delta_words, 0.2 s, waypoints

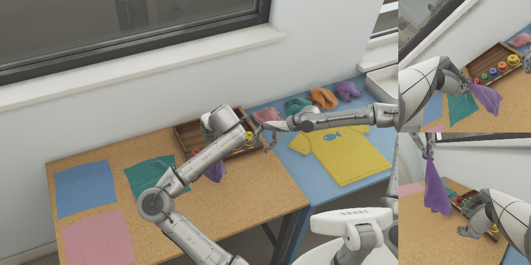R 238 1151 994, -40 84 -37, -78 -10 62, 34, tips 14 26 134, 25 75 136, 7 76 135, -11 77 132. L 38 1019 931, 0 100 0, 38 0 -93, 0, tips 18 -50 134, 27 -58 137, 5 -45 132, -11 -51 131. Base. Camera 1338, -1 73 68, 100 2 0

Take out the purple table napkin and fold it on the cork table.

R left 2 down 7 near 3 tipnear 4 cw 9 tipleft 2t500499500i500501500m500499500 L up 4t504468482i493525488m501504497r500500500 B500500500
